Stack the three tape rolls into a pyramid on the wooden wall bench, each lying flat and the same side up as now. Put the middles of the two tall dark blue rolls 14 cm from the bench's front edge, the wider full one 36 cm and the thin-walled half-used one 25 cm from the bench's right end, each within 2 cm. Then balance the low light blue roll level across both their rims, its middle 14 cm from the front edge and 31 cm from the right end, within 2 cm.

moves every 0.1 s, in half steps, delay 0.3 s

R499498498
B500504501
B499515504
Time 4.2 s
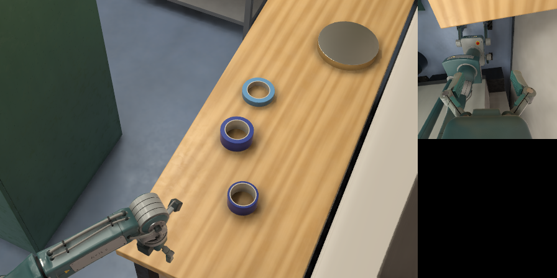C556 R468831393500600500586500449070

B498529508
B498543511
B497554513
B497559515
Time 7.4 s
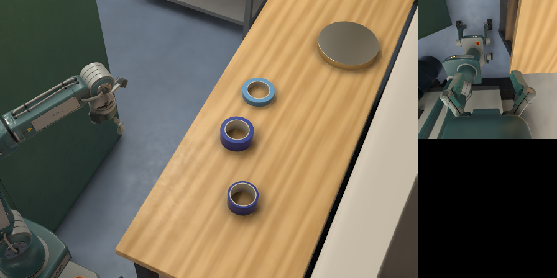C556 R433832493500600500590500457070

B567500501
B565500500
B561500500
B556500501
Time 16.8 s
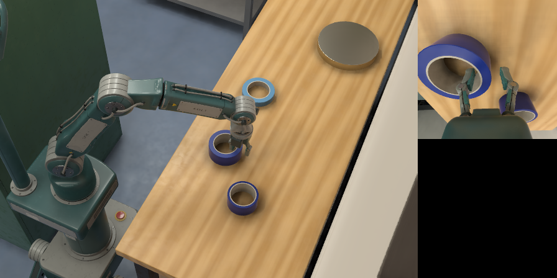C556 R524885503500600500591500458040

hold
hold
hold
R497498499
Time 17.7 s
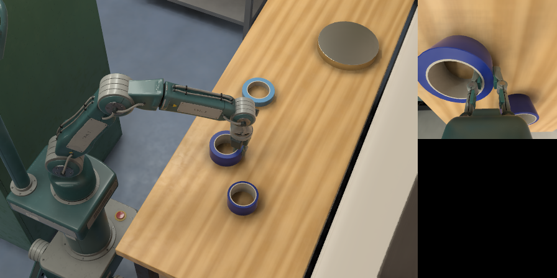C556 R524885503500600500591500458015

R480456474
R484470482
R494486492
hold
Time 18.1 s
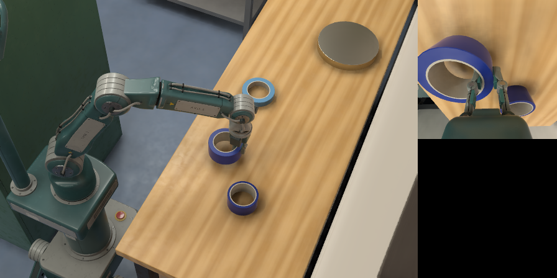C556 R522878500500600500591500458015

hold
R481496476
R463500451
R459510443
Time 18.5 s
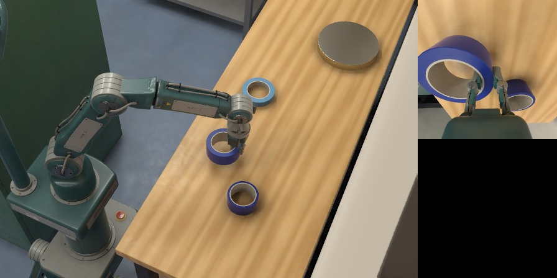C556 R521877499500600500591500458015

R463524451
R477532469
R489532488
R496520497
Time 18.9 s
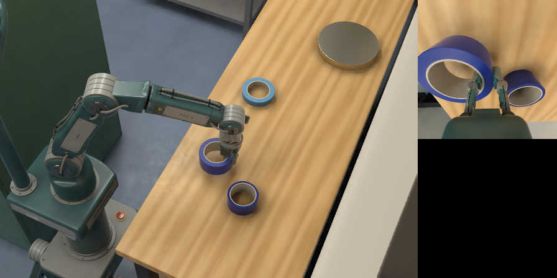C556 R514880489500600500591500458015

R497510499500500500525
hold
R497500499
R498498501
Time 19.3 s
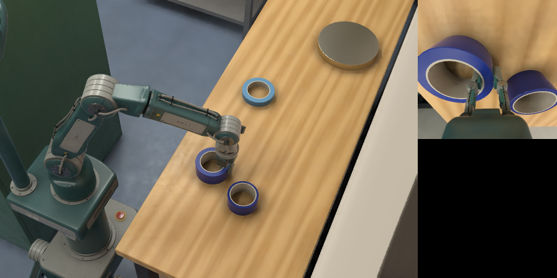C556 R513885487500600500591500458016

hold
hold
hold
R497468499
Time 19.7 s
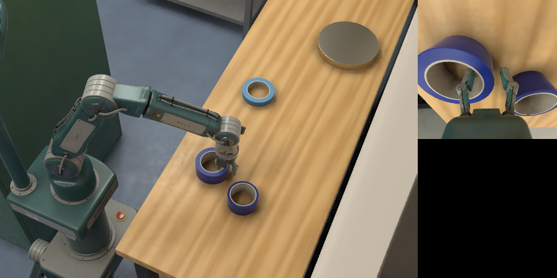C556 R513886487500600500591500458040

R496438497500500500493
R499422485
R502422465
R505444441
R507472422
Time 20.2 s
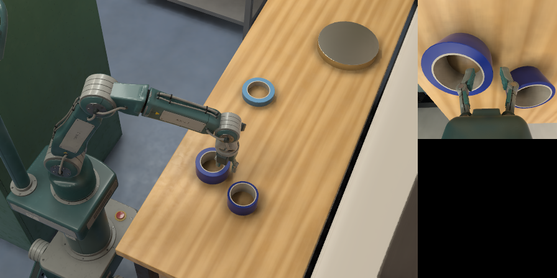C556 R513880487500600500591500458040

R508496426
R506508443
R502508470
hold
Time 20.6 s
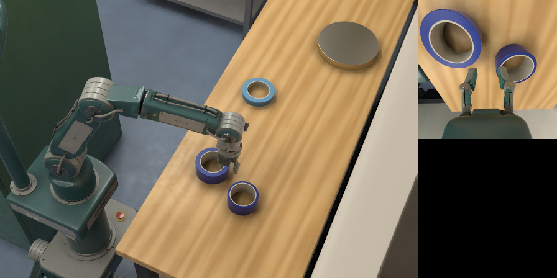C556 R515868475500600500591500458033

hold
hold
hold
hold
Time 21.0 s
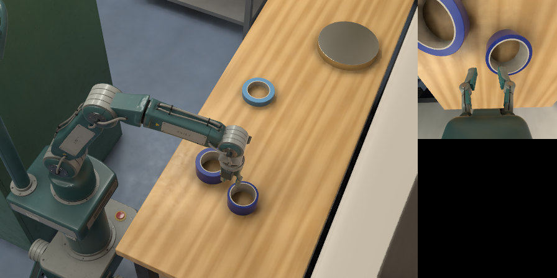C556 R516870467500600500591500458033

R498498501
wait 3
R497518499
R497540499
R499552498
R497550499
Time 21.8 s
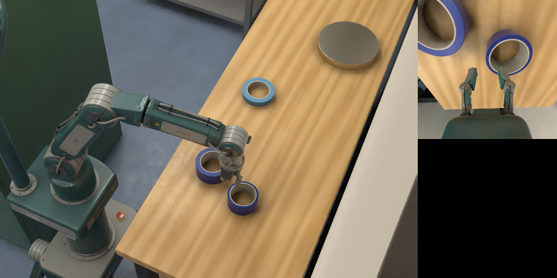C556 R516870467500600500591500458033

R497542499
R498532501
R498516501
hold
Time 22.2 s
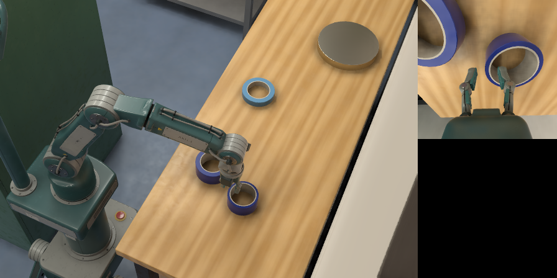C556 R516882467500600500591500458033

hold
R497496499499500498467
hold
hold
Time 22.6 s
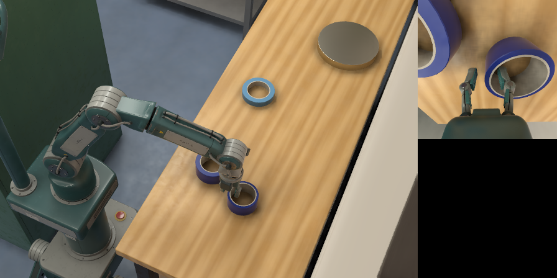C556 R516885467500600500591500458033

R498496501
hold
hold
R498494501
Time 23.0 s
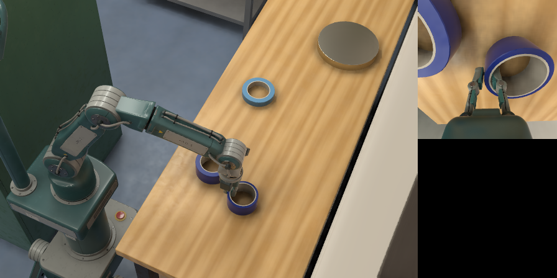C556 R516885467501600500591499458010

R496478500
R493460499
R478454496
R467458493
R475472495
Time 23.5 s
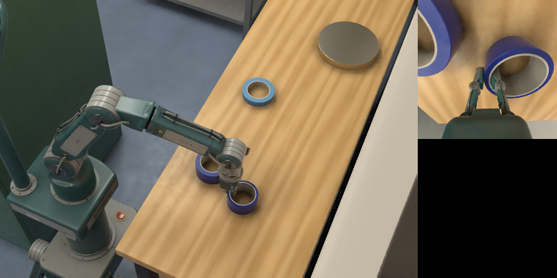C556 R516883467500600500591500458010

R490488498
hold
hold
hold
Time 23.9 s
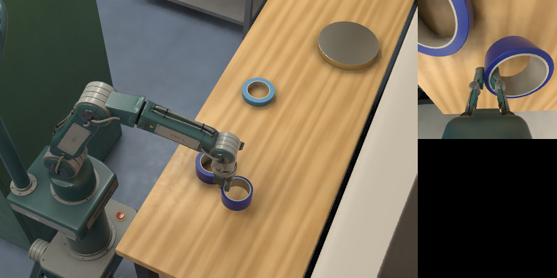C556 R511876466501600500591499458010

R472496494
R445494490
R425494494500502500500
R413496503
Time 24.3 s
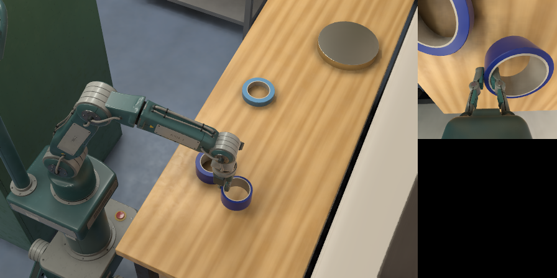C556 R511876466500600500591500458010

R412498517
R417500527
R433514528
R453526522
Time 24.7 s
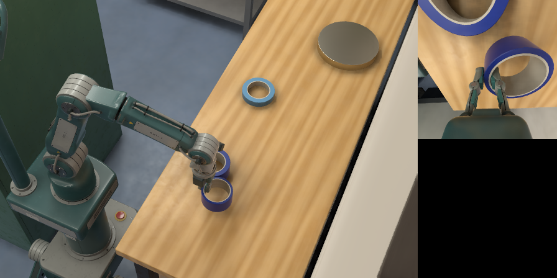C556 R492876466500600500590500457010

R473532514
R489528506
R498518501
R500508500500500500522
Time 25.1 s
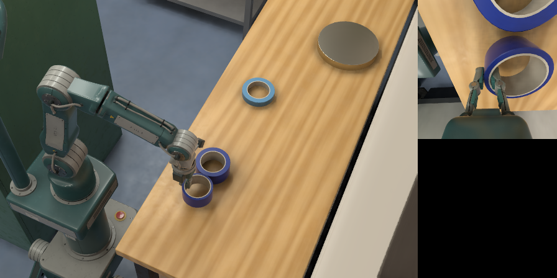C556 R481882471500600500590500457010

R500502500
hold
hold
R497498499
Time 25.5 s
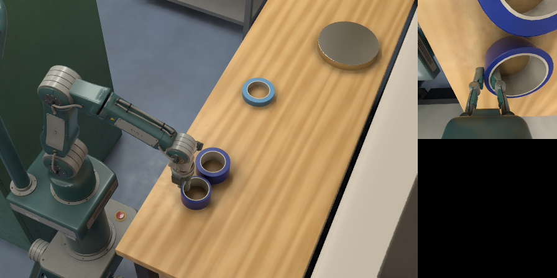C556 R481885471500600500590500457020

hold
hold
hold
R500466500500498500500
R501436506500498500509
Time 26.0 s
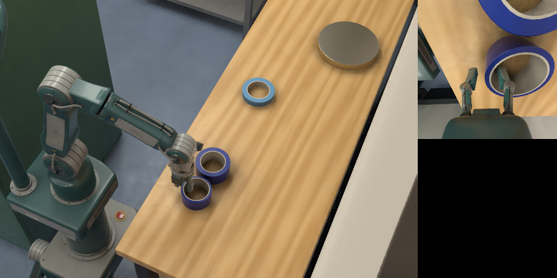C556 R481885471500600500590500457032

R512426528
R524438551
R535462572
R541488587
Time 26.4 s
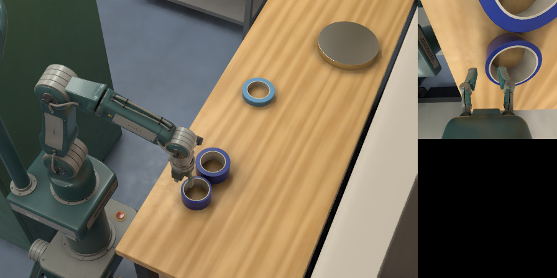C556 R482875473500600500591500458041

R545500594
R544502592502500499500
R545502594
R546502591
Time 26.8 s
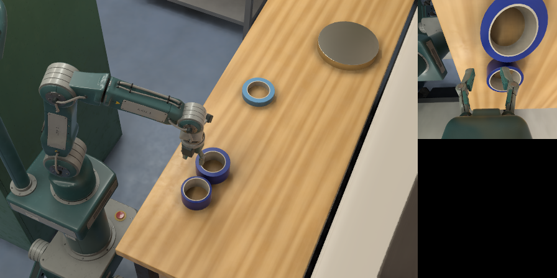C556 R491870491500600499591500458041

R546502593
R545502594
R544502592
R543502590
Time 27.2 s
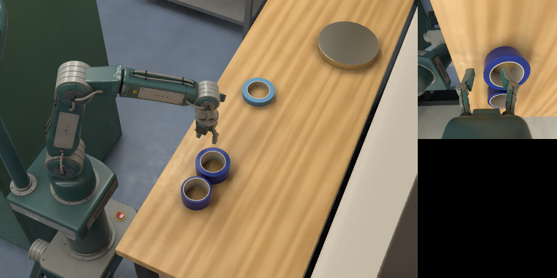C556 R501871511500600500591500458041

R546500591
R544500592
R544502592
R544502592
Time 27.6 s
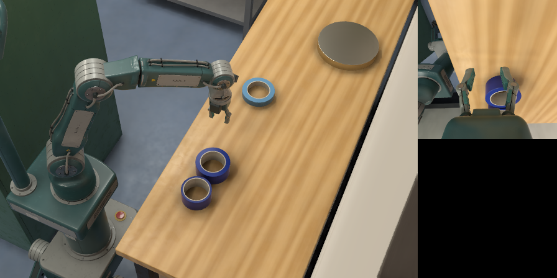C556 R510872531500600499591500458041

R543500590
R543500590
R543504590
R541508587
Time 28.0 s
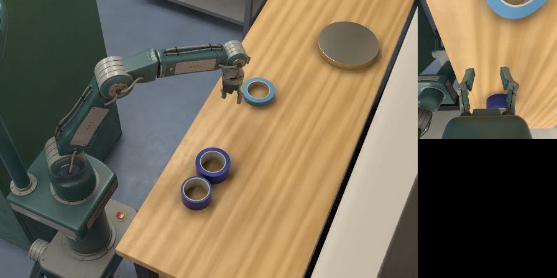C556 R520872551500600499591500458041

R534512573
R525514552
R512510528
R502502508
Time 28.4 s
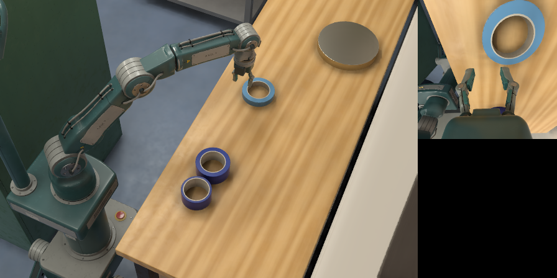C556 R529875570500600499591500458041

hold
hold
hold
hold
R498494496
